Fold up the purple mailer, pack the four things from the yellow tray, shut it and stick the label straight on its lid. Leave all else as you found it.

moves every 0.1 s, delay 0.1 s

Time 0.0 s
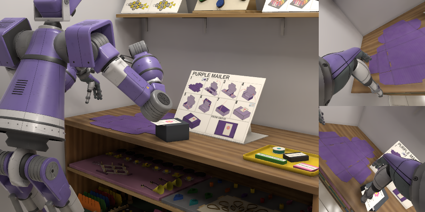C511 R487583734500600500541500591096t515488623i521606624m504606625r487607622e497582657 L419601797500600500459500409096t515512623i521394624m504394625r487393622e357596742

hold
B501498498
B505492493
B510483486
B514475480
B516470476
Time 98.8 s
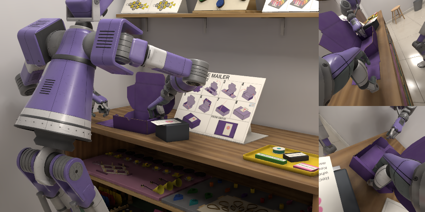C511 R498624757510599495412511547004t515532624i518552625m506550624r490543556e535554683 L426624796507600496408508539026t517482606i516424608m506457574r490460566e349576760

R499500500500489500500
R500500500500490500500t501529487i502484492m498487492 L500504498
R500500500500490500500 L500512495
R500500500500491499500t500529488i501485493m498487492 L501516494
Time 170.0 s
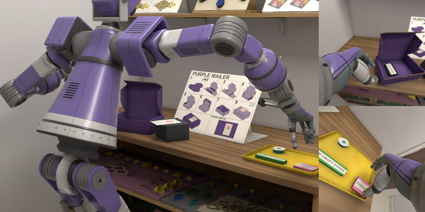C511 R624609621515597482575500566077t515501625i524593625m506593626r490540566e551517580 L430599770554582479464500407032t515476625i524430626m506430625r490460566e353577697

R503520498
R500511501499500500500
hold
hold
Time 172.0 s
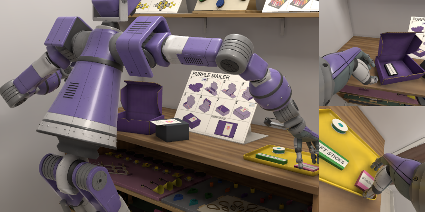C511 R629625621515597481578501563079t514499624i524593625m506593626r490540566e556529585 L430599770554582479464500407032t515476625i524430626m506430625r490460566e354577697

R506500507
R504500505t502504501
hold
R499500497t503504500
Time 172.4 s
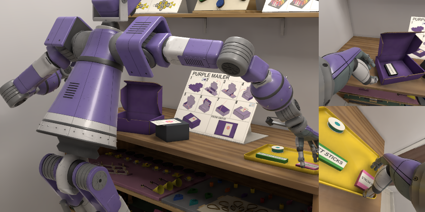C511 R631625623515597481578501563078t514500625i524593625m506593626r490540566e557531586 L430599770554582479464500407032t515476625i524430626m506430625r490460566e353577697

R496500494
R495500494t502503500
R496500496
R498500497t501499500
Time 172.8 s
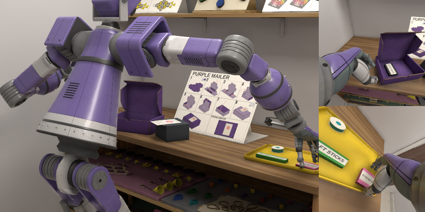C511 R630624622515597481578500563073t516505625i524593625m506593626r490540566e556529585 L430599770554582479464500407032t515476625i524430626m506430625r490460566e353577697

Rt500498500
Rt500497500
R500500500
Rt500498500
Rt499499500
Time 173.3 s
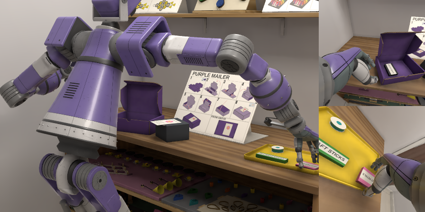C511 R629624621515597481578500563076t516502625i524593625m506593626r490540566e556529585 L430599770554582479464500407032t515476625i524430626m506430625r490460566e353577697

hold
R501499500
R502498501
R504499502
R504501503
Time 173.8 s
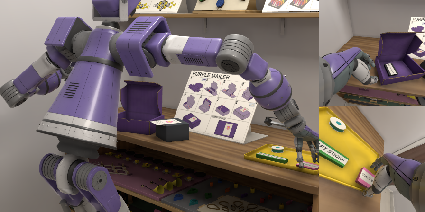C511 R630624621515597481578500563077t515501625i524593625m506593626r490540566e556529585 L430599770554582479464500407032t515476625i524430626m506430625r490460566e353577697

R504501503
R504501503
R504501503
R503500504
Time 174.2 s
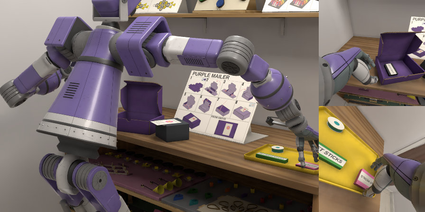C511 R631624622515597481578500563077t515501625i524593625m506593626r490540566e557530586 L430599770554582479464500407032t515476625i524430626m506430625r490460566e353577697

R504499504
R505499505
R504500504
R503500503
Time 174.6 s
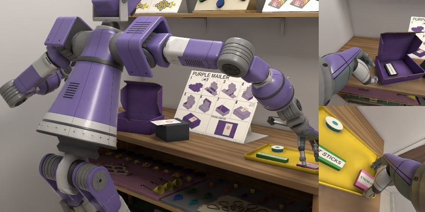C511 R633624624515597481578500563077t515500624i524593625m506593626r490540566e557531587 L430599770554582479464500407032t515476625i524430626m506430625r490460566e353577697

hold
hold
R500500500
hold
Rt500502500i500497500m500498500
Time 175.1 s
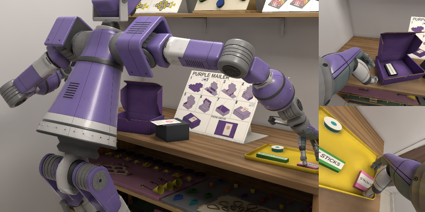C511 R634624625515597481578500563077t515501625i524593625m506593626r490540566e558532587 L430599770554582479464500407032t515476625i524430626m506430625r490460566e353577697

R499497500t500504500i500495500m500495500
R497494502499501501500t500504500i500495500
R490495509498502503500t500504500i500496500m500496500
R483499515497503504500t500502500i500499500m500499500
R482502516497503504500t500508500i500496500m500496499r500500499
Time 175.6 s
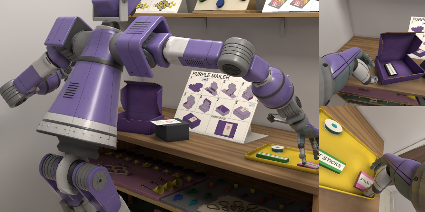C511 R632623626513597479579503562067t515505625i524587625m506588626r490540566e557531587 L430599770554582479464500407032t515476625i524430626m506430625r490460566e353577697

R484505514497502503500t500501500i500499500m500499500r500500501
R489508508498501502500t500505500i500497500m500496500r500500499
R493509503t500498500i500502500m500501500r500500501
R496506499
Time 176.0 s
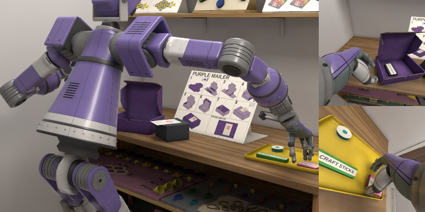C511 R625624632508597475580508559060t515509625i524585625m506585625r490540566e558532587 L430599770554582479464500407032t515476625i524430626m506430625r490460566e353577697

R497503497i500502500
R496501495
R495500494
R494500492
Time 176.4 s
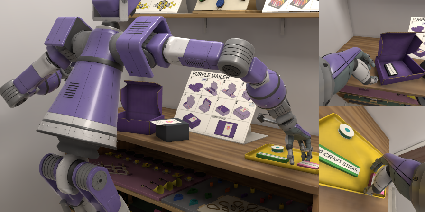C511 R623626631508597475580508559063t515508625i524587625m506586625r490540566e558531587 L430599770554582479464500407032t515476625i524430626m506430625r490460566e353577697

R494500492t500499500
R495500493
R497501496t500498500
R499501498
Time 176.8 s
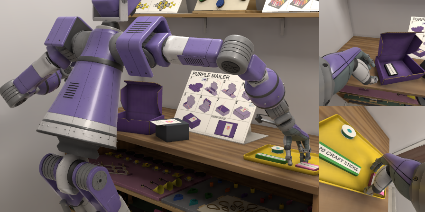C511 R621626628508597475581508559063t515508625i524586625m506586625r490540566e557529586 L430599770554582479464500407032t515476625i524430626m506430625r490460566e353577697

hold
R500500499
Rt500498499
hold
hold
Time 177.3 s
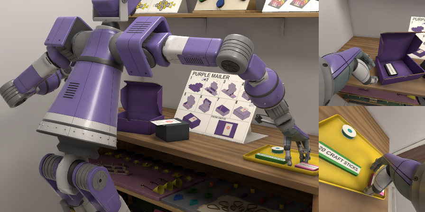C511 R621626627508597475580509559064t515508624i524586625m506586625r490540566e556529585 L430599770554582479464500407032t515476625i524430626m506430625r490460566e353577697

R504500497
R508500494
R510500492t499499500
R509500493t500500501
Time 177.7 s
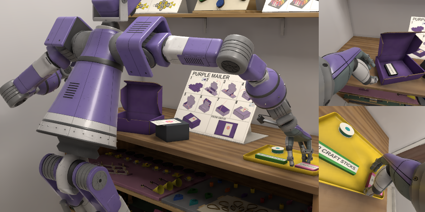C511 R623626625508597475580509559065t515507624i524586625m506586625r490540566e557529585 L430599770554582479464500407032t515476625i524430626m506430625r490460566e353577697

R508500494t500501501
R506500495
hold
hold
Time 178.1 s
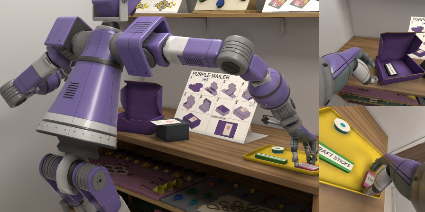C511 R626626623508597475580509559064t515507625i524586625m506586625r490540566e557530586 L430599770554582479464500407032t515476625i524430626m506430625r490460566e353577697

hold
Rt500504500i500495500m500495500
hold
Ri500495500m500495500
Rt500504500i500495500m500495500
